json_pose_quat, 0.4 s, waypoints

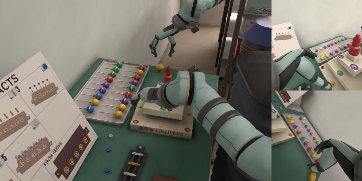R 373 -295 924, 0 0 -100, 100 7 0, 42, tips 13 12 104, 20 66 105, 5 67 105. L 401 32 918, -8 -54 -84, -98 20 -4, 81, tips 13 10 103, 20 -88 105, 5 -90 105. Base. Camera 403 713 1398, 6 -84 -54, -100 -8 2
{"right": {"position": [0.373, -0.295, 0.924], "rotation": [0.001, 0.682, 0.731, -0.002], "gripper": 0.042, "thumb": [0.013, 0.012, 0.104], "index": [0.020, 0.066, 0.105], "middle": [0.005, 0.067, 0.105]}, "left": {"position": [0.401, 0.032, 0.918], "rotation": [0.207, 0.603, -0.746, 0.193], "gripper": 0.081, "thumb": [0.013, 0.010, 0.103], "index": [0.020, -0.088, 0.105], "middle": [0.005, -0.090, 0.105]}, "base": [0.000, 0.000, 0.000]}

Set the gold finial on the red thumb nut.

{"right": {"position": [0.379, -0.377, 0.868], "rotation": [-0.001, 0.636, 0.772, 0.000], "thumb": [0.012, 0.012, 0.104], "index": [0.021, 0.067, 0.105], "middle": [0.005, 0.066, 0.105]}, "left": {"position": [0.402, 0.032, 0.918], "rotation": [0.207, 0.602, -0.746, 0.193], "gripper": 0.080, "thumb": [0.012, 0.010, 0.104], "middle": [0.004, -0.089, 0.105]}}
